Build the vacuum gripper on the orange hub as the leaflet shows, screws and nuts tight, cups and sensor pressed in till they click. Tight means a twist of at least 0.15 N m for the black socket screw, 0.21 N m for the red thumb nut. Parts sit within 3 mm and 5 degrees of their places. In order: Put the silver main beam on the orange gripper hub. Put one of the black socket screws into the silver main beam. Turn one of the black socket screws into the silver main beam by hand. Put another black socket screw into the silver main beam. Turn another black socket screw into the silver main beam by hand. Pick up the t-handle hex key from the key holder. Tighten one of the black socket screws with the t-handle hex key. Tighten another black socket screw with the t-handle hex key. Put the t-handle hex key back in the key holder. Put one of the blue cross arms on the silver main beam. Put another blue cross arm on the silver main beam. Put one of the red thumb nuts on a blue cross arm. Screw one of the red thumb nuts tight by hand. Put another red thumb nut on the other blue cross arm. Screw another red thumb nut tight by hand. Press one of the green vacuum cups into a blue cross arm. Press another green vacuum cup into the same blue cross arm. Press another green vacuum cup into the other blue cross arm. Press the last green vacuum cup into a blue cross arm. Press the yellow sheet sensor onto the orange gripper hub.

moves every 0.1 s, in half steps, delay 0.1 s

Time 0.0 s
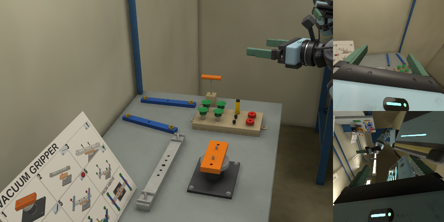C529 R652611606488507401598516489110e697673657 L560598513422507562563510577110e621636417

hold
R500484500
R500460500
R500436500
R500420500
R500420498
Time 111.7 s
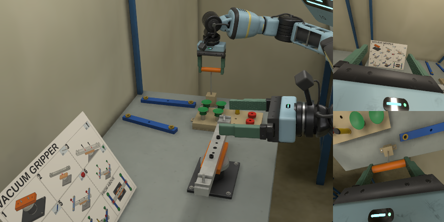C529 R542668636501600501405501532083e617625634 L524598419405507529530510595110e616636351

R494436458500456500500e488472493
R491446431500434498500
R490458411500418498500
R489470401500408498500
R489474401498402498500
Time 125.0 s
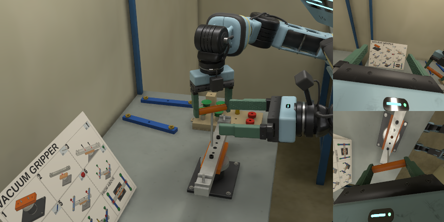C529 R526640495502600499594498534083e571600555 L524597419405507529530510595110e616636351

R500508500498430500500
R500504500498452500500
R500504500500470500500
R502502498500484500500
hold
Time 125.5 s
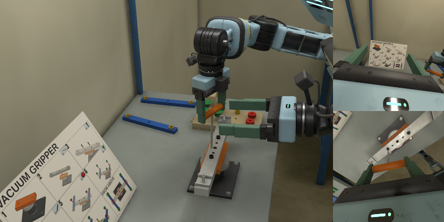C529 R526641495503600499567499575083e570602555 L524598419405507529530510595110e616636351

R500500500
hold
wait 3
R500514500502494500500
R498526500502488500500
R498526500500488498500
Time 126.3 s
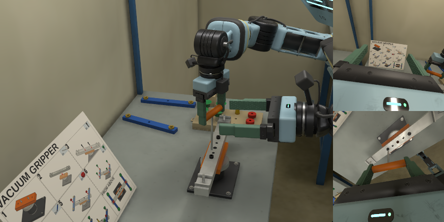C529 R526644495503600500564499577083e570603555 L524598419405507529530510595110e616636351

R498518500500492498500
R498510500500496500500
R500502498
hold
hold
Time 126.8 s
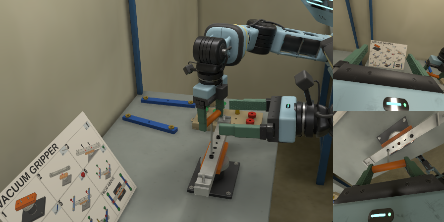C529 R526647495504600500559498580083e570605555 L524598419405507529530510595110e616636351

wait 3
R500500500
hold
R500504500
R500508500
R500508500
R500508500
R500508500
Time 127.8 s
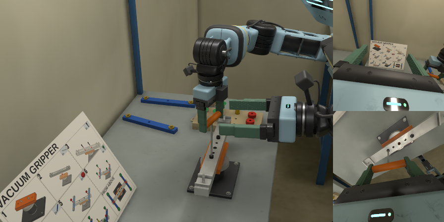C529 R526648495503600499560498580083e569606556 L524598419405507529530510595110e616636351

R500508500
R500500500
hold
hold
hold
hold
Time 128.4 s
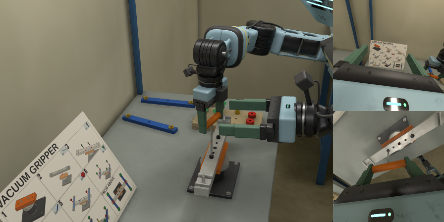C529 R526649495503600500560498580083e569606556 L524598419405507529530509595110e616636351

hold
R500500500500516500500
R500500500500530500500
R500500500500534500500
R500500500500532500500
R500500500500532500500
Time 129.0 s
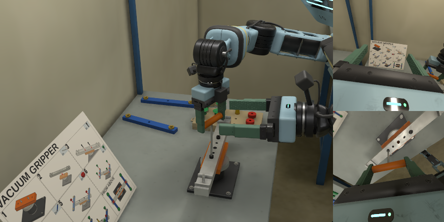C529 R526649495503600499573498569083e569606556 L524598419405507529530510595110e616636351

R500500500500534502500
R500500500500534502500
R500500500500532500500
R500500500500532500500
R500500500500534500500
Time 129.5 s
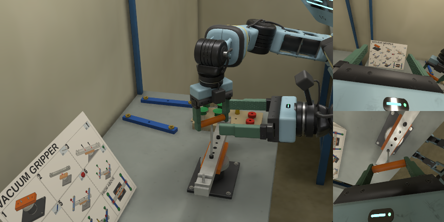C529 R526649495502600499590498543083e570606557 L524598419405507529530510595110e616636351

R500500500500534500500
R500500500500534500500
R500500500500532500500
R500500500500532500500
R500500500500534502500
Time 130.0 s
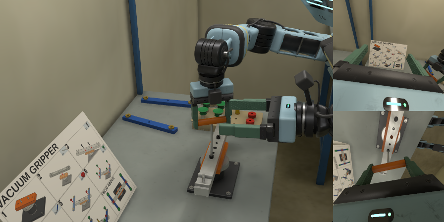C529 R526649495502600498599498513083e570605557 L524598419405507529530510595110e616636351

R500500500500534502500
R500500500500532500500
R500500500500532500500
R500500500500532500500
R500500500500534500500
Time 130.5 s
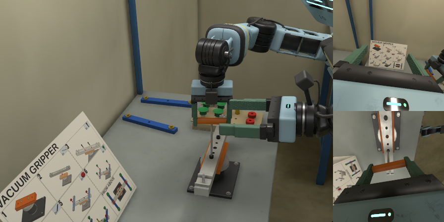C529 R526649495501600498598499481083e570604558 L524598419405507529530510595110e616636351

R500500500500534500500
R500500500500532500500
R500500500500532500500
R500500500502534500500
R500500500502534500500
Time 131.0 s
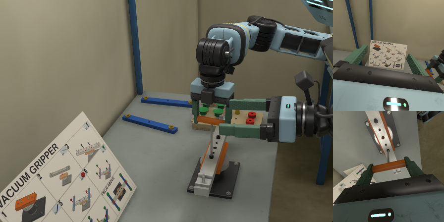C529 R526649495500600498587499452083e570604558 L524598419405507529530510595110e616636351

R500500502500532500500
R500500502500532500500
R500500502502532500500
R500500500502534500500
R500500502502534500500
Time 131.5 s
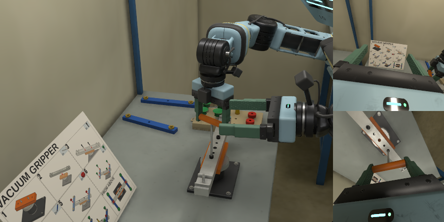C529 R526649495500600498568499427083e570603558 L524598419405507529530510595110e616636351

R500500502502532500500
R500500502502532500500e504490498
R500500502502534500500
R500500502502534502500
R500500502502532500500
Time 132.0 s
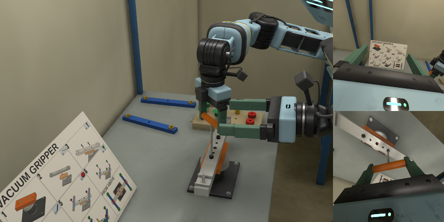C529 R526649495499600499541499409083e571601558 L524598419405507529530510595110e616636351

R500500502502532500500
R500500500504534500500
R500500502504534500500
R500500502502532500500
R500500502502532500500
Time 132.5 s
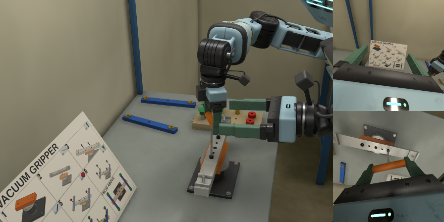C529 R526649495499600500511500401083e571600557 L524598418405507529530509595110e616636351

R500500502502534500500
R500500502502534500500
R500500502502532500500
R500500502502532500500
R500500502502534500500
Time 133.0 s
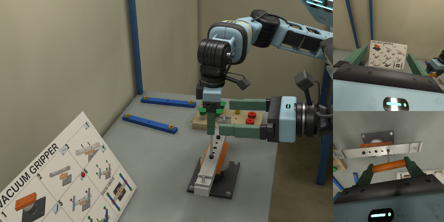C529 R526649495499600501480500402083e571599556 L524598419405507529530510595110e616636351

R500500502502534500500
R502500502502532500500
R502500502502532500500
R500500502504532500500
R500500502504534500500
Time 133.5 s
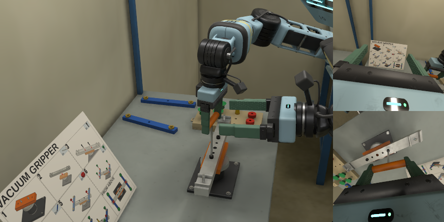C529 R526649495498600501453500412083e572598556 L524598418405507529530509595110e616636351

R500500502502534500500
R500500502502532500500
R500500502502532500500
R502500502502534500500
R502500502502534500500
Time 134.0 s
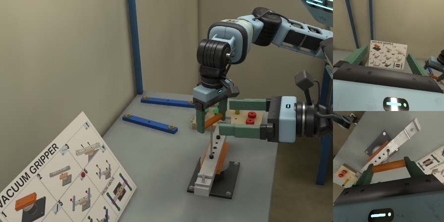C529 R526649495499600502426500433083e572597555 L524598419405507529530510595110e616636351

R500500502504534500500
R500500502504534498500
R500500502502532498500
R500500502502526500500
R500500500500492500500
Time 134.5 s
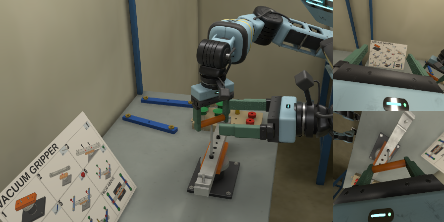C529 R526649495499600502409500458083e573596554 L524598418405507529530509595110e616636351

hold
hold
hold
hold
R500482502500482500500
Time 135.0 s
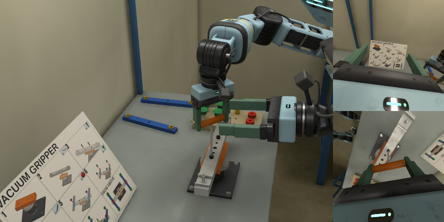C529 R526649495499600502411500455083e572596555 L524598419405507529530510595110e616636351

R502468504500462498500
R503468512502434498500
R507478516502408498500
R507486520500398496500
R507490520500396496500
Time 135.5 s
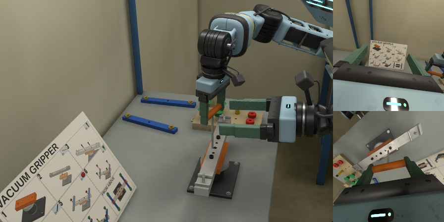C529 R527642497499600503450502414083e573595557 L524598419405507529530510595110e616636351

R507492520500394496500
R507494518500394496500
R507494518500396498500
R507494518500396498500
R505496518500394496500
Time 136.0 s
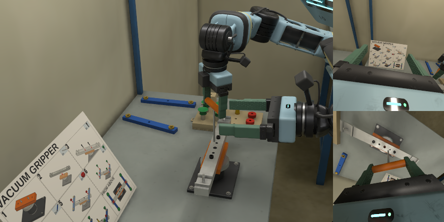C529 R528641502500600502535502407083e572598563 L524598419405507529530510595110e616636351

R505496516500394496500
R507496516500396498500
R507498518500396498500e501502518
R507498518500394496500
R505496516500394496500
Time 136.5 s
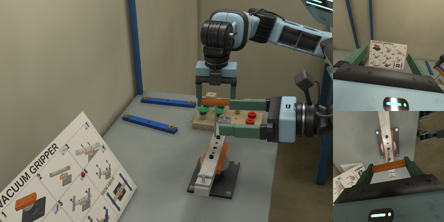C529 R530640508501600502599499488083e572600568 L524598419405507529530510595110e616636351

R505498516500394496500e503500516
R507500518500396496500e507492520
R507498520498396496500e505498520
R507500520498394496500e503504520
R507498520498394498500e505492518
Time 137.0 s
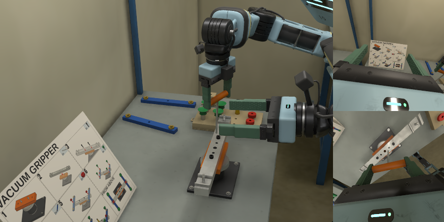C529 R532640513503600502564497577083e573600573 L524598419405507529530509595110e616636351

R507498518498396498500e509492522
R507502522498396496500e503506520
R507502522498398496500e509498524
R507504520500410498500e507494518
R507506516500426498500e505504518
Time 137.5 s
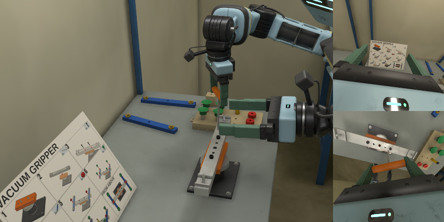C529 R534640519503600502473499596083e574600579 L524598419405507529530510595110e616636351

R505506512500448498500e503506514
R502506508498468498500
R500504502500484500500
R500500500
R502498500500500500500
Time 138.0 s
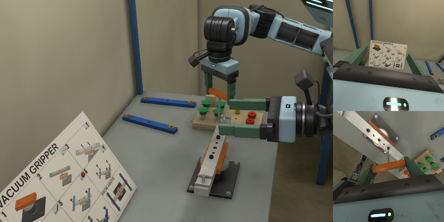C529 R535641521503600503441500581083e575601582 L524598419405507529530510595110e616636351

hold
R500500500
hold
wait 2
R498514500
R496528502
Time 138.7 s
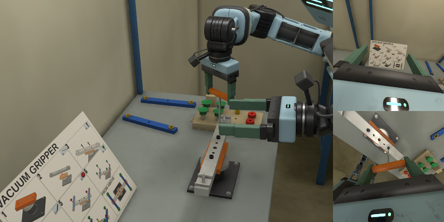C529 R535641521503600502441500581083e575601582 L524598419405507529530510595110e616636351

R496528502
R498518502
R500510500
hold
hold
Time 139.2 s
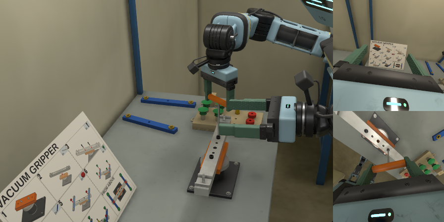C529 R534647521503600502441500581083e574604583 L524598419405507529530510595110e616636351

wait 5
R500500500500500502500
R500504500
R500506500
R500508502
R498508502
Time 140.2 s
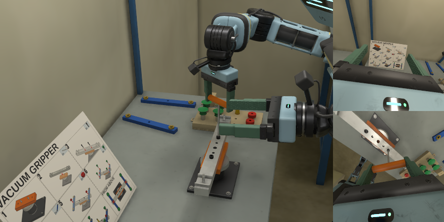C529 R534647521502600502441499581083e574604583 L524598419405507529530510595110e616636351

R500508500
R500508500
R500506500
R500500500
hold
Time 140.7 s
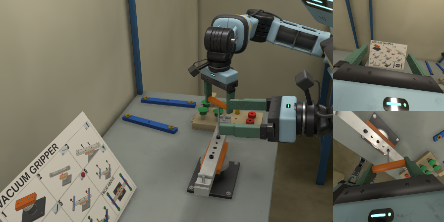C529 R534649521502600502441499581083e574605583 L524597419405507529530510595110e616636351

hold
hold
hold
hold
R498500500500544500500
R498500500498588500500
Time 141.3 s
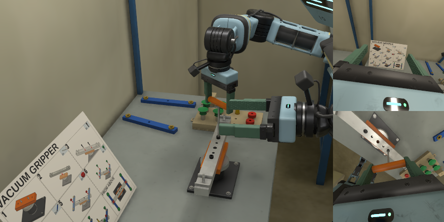C529 R534649521502600502445499583083e574605583 L524598419405507529530510595110e616636351

R500500500498604500500
R500500500500604502500e506486504
R500500500500604502500
R498500500500606502500
R498500500500606502500e508482504
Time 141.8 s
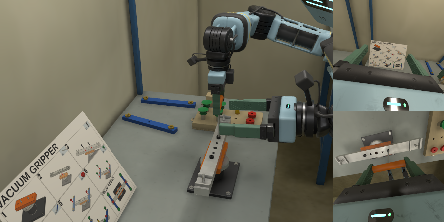C529 R534649521503600500528499596083e575603584 L524598419405507529530510595110e616636351

R498500502500606502500
R500500502500606502500
R500500502500606502500
R498500502500606502500e508478500
R498502500500606502500
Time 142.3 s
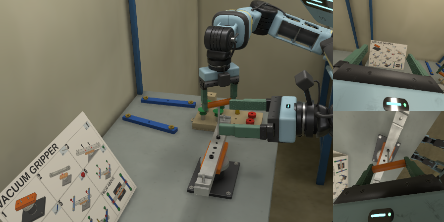C529 R534649521501600497598499518083e577599585 L524598419405507529530510595110e616636351

R498502500502604502500
R498502502502604502500e506476492
R498502502500606502500
R500502502502606502500
R500502502502606502500e509472488
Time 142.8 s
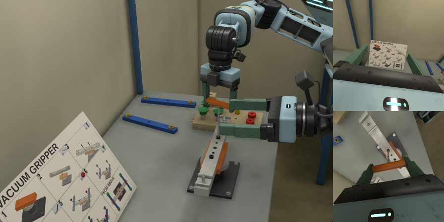C529 R534649521499600498569499428083e579593585 L524598419405507529530510595110e616636351

R498502502502606500500
R498502502502606500500
R500502502502600500500
R500502502502576500500
R500502502502548500500e507482488
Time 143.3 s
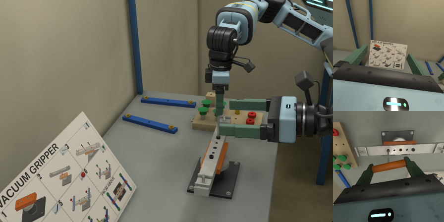C529 R534649521498600499488499401083e581587582 L524598418405507529530509595110e616636351

R500502502502536500500
R500502502502534500500
R500502502502534500500
R500502502502534500500
R500502502502534500500
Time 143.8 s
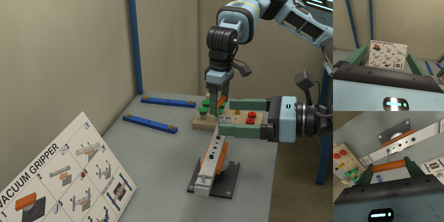C529 R534649521498600500449499414083e582584581 L524598418405507529530509595110e616636351

R500502502502532500500
R500502502502526500500
R498502504502518500500
R500500500500494500500
hold
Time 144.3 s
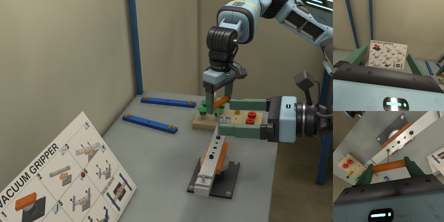C529 R534649521498600501433499426083e583582579 L524598418405507529530509595110e616636351

hold
R500500500500500500500
hold
R500492502
R499468510500504500500
R501450528500510500500
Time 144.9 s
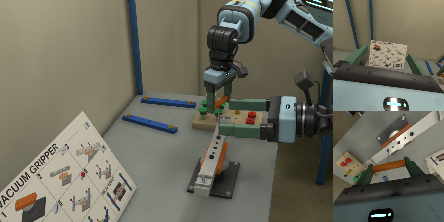C529 R534647521498600501436499424083e583582580 L524598419405507529530509595110e616636351

R505454560500516500500
R507468590500522500500
R509484607500526498500e534508576
R507496608500530498500e534518578
R507506608500532498500e536518572
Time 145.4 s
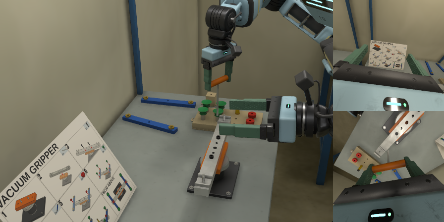C529 R536638539498600501424499435083e591580593 L524598419405507529530510595110e616636351

R509508607502532500500e536528572
R509510607502534500500e535536568
R507514608500536498500e539528560
R507516608500536498500
R507516604502536500500e537534552
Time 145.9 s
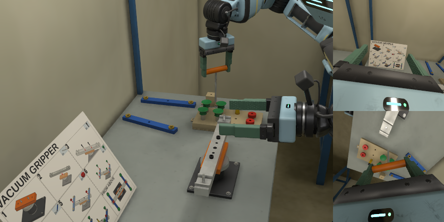C529 R538642572500600501406500466083e601587612 L524597419405507529530510595110e616636351

R507520604502538500500e536544550
R507522606502538500500e536534542
R507522606502536500500e536524534
R507522604502534500500e535522530
R507528604500532500500e529524525
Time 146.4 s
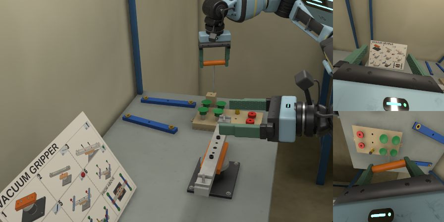C529 R540647601500600502400500500083e611596624 L524598419405507529530510595110e616636351

R505528604500532500500
R507532602502530500500
R507532596502526500500
R506534580502520500500
R503530562502514500500
